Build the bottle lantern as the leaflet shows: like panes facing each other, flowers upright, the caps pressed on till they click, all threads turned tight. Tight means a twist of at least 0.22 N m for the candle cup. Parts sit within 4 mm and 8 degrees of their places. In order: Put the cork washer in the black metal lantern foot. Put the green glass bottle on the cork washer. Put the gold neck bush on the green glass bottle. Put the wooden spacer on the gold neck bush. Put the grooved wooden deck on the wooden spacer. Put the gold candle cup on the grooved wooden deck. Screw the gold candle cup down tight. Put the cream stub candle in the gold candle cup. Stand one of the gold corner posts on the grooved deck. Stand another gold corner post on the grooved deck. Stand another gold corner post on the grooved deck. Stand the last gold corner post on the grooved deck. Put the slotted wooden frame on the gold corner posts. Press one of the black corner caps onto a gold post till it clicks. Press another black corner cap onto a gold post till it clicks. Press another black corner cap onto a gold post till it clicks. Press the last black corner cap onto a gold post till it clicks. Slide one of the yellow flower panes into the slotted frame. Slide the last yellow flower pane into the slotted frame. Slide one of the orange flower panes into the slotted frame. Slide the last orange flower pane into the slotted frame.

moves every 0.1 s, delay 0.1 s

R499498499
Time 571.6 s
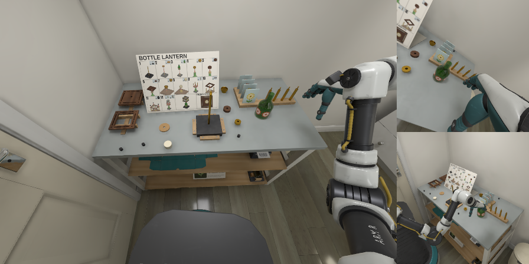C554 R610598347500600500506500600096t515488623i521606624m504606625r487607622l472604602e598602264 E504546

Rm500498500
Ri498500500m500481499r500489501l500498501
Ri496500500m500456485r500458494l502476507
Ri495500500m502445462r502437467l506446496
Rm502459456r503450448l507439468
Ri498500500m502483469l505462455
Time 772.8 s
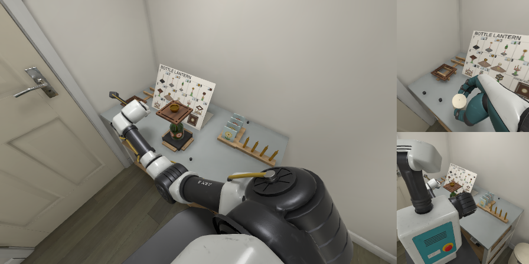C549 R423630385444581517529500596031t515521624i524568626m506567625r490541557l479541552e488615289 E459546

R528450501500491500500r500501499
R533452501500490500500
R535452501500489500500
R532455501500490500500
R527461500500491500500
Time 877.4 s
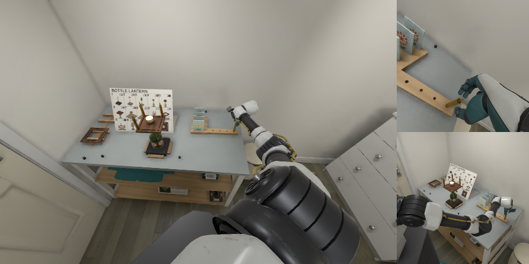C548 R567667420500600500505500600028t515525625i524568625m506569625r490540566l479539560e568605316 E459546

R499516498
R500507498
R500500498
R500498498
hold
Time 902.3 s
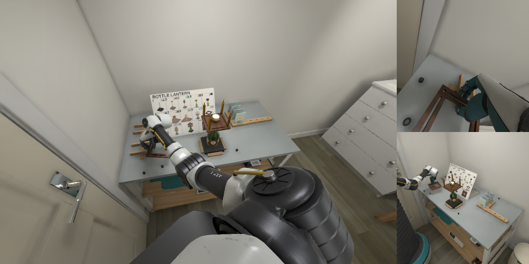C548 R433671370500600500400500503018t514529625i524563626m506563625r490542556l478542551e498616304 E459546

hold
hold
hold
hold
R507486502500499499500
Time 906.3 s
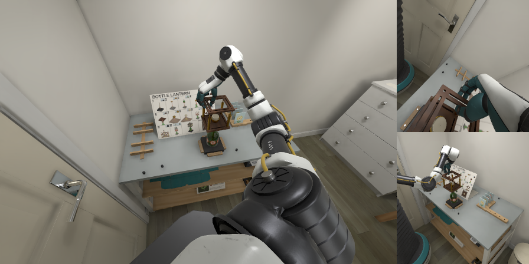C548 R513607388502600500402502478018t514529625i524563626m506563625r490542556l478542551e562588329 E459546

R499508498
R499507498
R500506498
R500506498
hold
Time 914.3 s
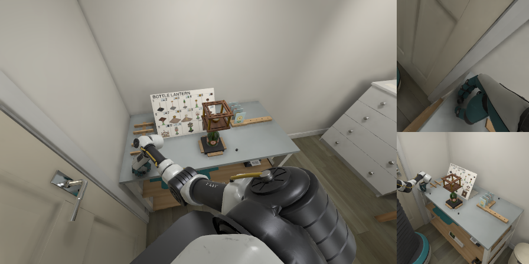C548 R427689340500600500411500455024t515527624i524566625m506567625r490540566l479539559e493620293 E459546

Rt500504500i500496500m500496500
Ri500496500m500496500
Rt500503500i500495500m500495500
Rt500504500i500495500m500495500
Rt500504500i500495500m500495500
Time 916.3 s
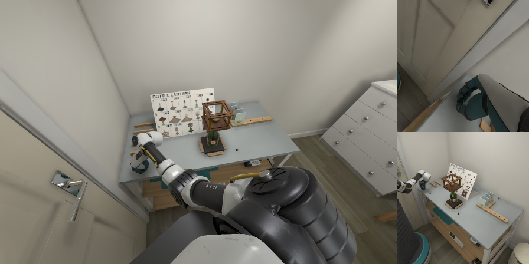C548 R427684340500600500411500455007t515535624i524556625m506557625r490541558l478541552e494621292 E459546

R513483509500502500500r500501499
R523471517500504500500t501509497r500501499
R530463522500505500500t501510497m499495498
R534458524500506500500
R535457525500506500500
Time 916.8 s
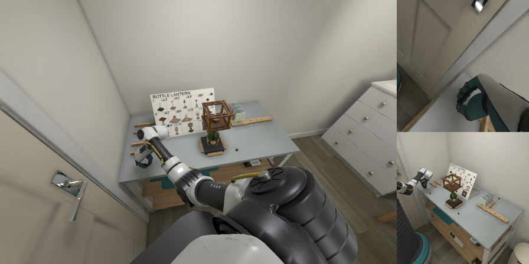C548 R435675346500600500409500459007t515535624i524556625m507557625r490542556l478542551e500623294 E459546

R535456526500506500500r500501500
R535457526500507499500
R535457526500507499500
R534457525500506500500
R535456525500506500500
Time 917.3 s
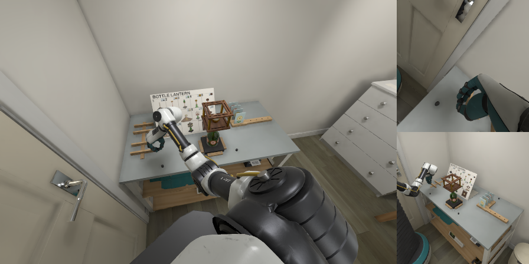C548 R450657357500600500405500468006t515535624i524556625m506557625r490543556l478542551e513623303 E459546

R535456525500506500500
R535456526500507500500
R535457526500507500500
R536458526500507500500
R536458526500506500500
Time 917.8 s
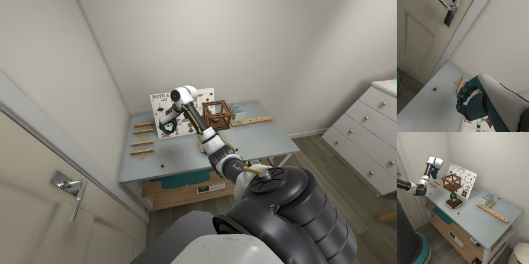C548 R468635372500600500402500479006t515535624i524556625m506557625r490543556l478542551e528616316 E459546

R537459527500506500500
R537460527500507500500
R539462528500507500500
R540463528500507500500
R541466530500508500500
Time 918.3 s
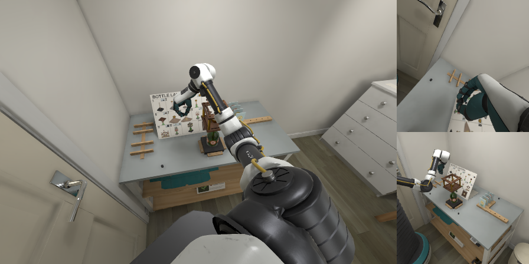C548 R486616385500600500400500490006t515535624i524556625m506557625r490543556l478542551e542602327 E459546

R542471531500508499500
R542479530500508499500
R537490526500507500500
R528498519500505500500
R515500510
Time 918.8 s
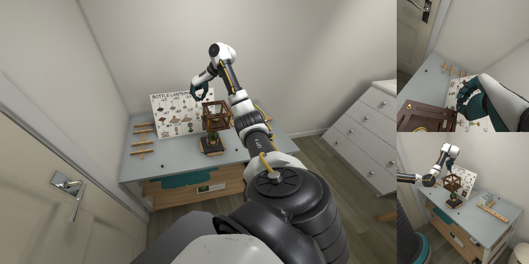C548 R505605400500600500400500503006t515535624i524556625m506557625r490543556l478542551e548589333 E459546

R505500502
hold
hold
hold
hold
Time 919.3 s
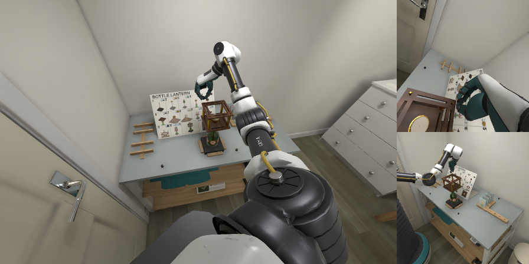C548 R509605403500600500400500505006t515535624i524556625m506557625r490543556l478542551e549587334 E459546

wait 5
R503499495501501500500
R506500491
R506502491
R503504494
R499506498
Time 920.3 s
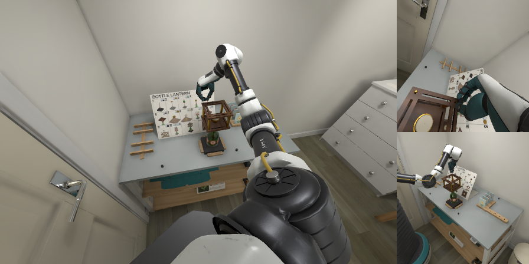C548 R511606401500600501400500506006t515535624i524556625m506557625r490543556l478542551e553588332 E459546

R499506499
R499507498t500510497
R500507498
hold
R501503498
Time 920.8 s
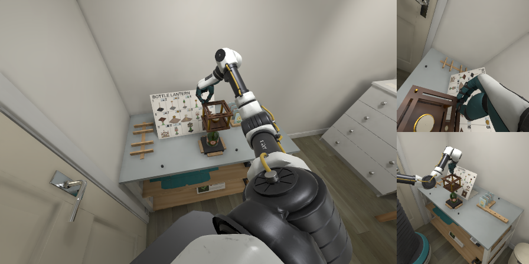C548 R510610401500600501400500506006t514535624i524555625m506557625r490543556l478542551e554590331 E459546

hold
hold
hold
R500496499
R499491500
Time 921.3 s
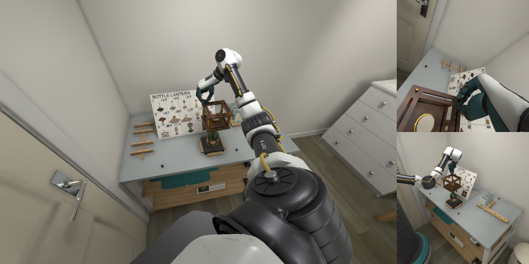C548 R511610402500600501400500506006t514535624i523555625m506557624r490543556l478542551e554590331 E459546

R496488503
R494487505
R494491503
R496495501
hold
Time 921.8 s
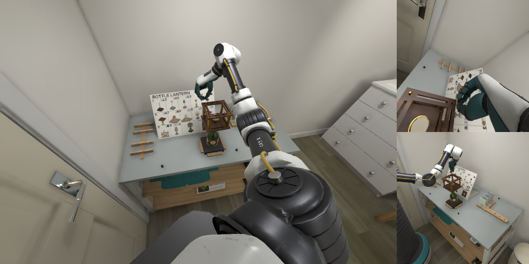C548 R509606403500600500400500506006t514535624i524556625m506557625r490543556l478542551e549588333 E459546

hold
hold
hold
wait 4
R504499494
R507500490
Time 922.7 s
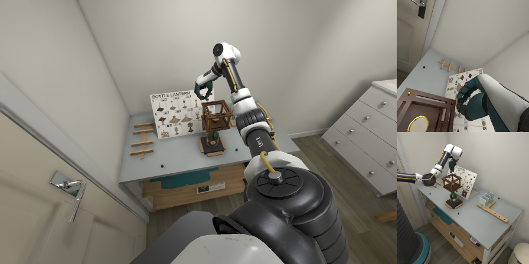C548 R509606403500600501400500506006t514535624i524556625m506557625r490543556l478542551e549588333 E459546

R506502490
R503504494
R500505497
R499506499
R499507499
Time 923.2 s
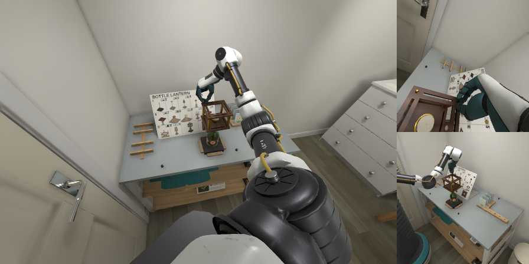C548 R510609401500600501400500506006t514535624i524556625m506557625r490543556l478542551e554589331 E459546

R500507498
R500505498
hold
hold
Rt501507498i500497499m500497499
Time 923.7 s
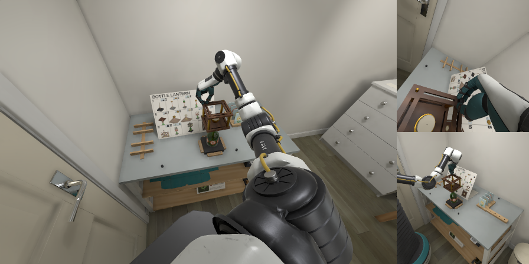C548 R510611401500600501400500506006t514536624i524556625m506557625r490543556l478542551e554591331 E459546

Rt500502500i500499500m500499500
Rt500499500i500501500m500501500
Rt500497500i500503500m500503500
Rt500495500i500505500m500504500
Rt500496500
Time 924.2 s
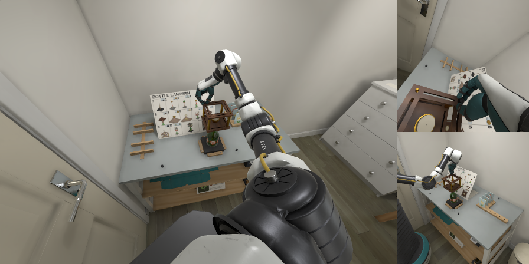C548 R510611401500600501400500506009t514534624i524558625m506560625r490543556l478542551e554590331 E459546

R500499498t500496500
Rm500502500
R500498498t500497501
R500492499t500497501m500502500
R499487499m500501500
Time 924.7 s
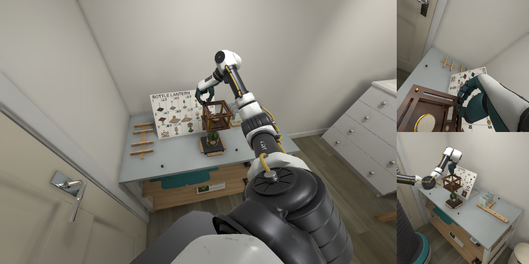C548 R510611401500600500400500506016t514531624i524561625m506562625r490543556l478542551e554591331 E459546

R499488499t501500500i500501500r500499502l500499501
Ri500502500r500498504l500498504
Rm500501500r500497505l501497504
Rr500499506l501499505
hold
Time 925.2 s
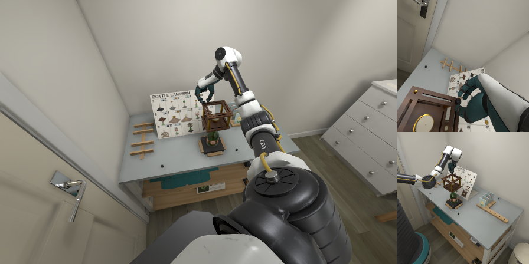C548 R510608401500600500400500506018t515530624i524563625m506563625r490541560l478539555e554589332 E459546

Rt500504500i500496500m500496500r500500505l500500504
hold
Rt500504500i500495500m500496500
Rt500503500i500495500m500496500
Rt500503500i500495500m500496500
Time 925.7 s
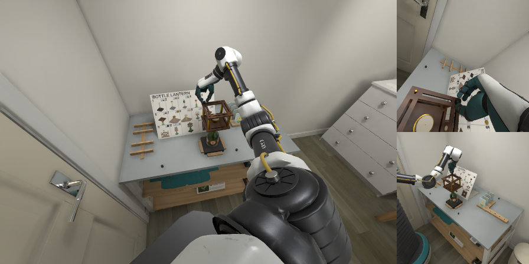C548 R510608401500600500400500506011t515533624i524559625m506560625r490540566l478539559e553589332 E459546

Rt500503500i500495500m500496500
Rt500503500i500495500m500496500
Rt500504500i499496500m500496500
Rt500499500m500496500
Rt500504499i499497499m500499499
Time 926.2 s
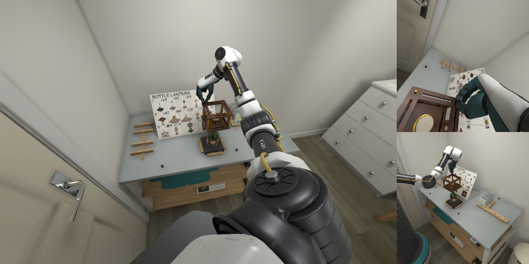C548 R510608401500600501400500506001t515537625i524553626m506554626r490540566l478539559e554589332 E459546

Rt501508497i499496498m500498498r500500498l501500498
Rt501509497i499496498m500498498r500500497
R500499498t501509497i499495498m500495498l501500497
R500502498t501508498r500500497
R500504498r500500497l500500498
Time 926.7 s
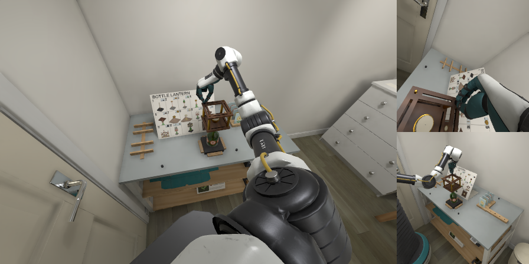C548 R510608401500600501400500506000t515538624i524551625m506554625r490540563l479539557e554589332 E459546

R500506498r500500497l500500498
R500509498499499500500m500495497r500500497l500501498
R500511499r500501498
R500513499l500501499
R500515499t501509497m500496498
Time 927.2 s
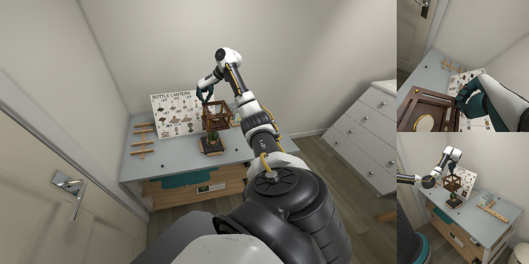C547 R510609402499600501400499505000t515538624i524551625m506554625r490541559l479540554e553590333 E459546

R500516499
hold
hold
Rt501506498i498496499m500496499l500500501
hold
Rr499500501
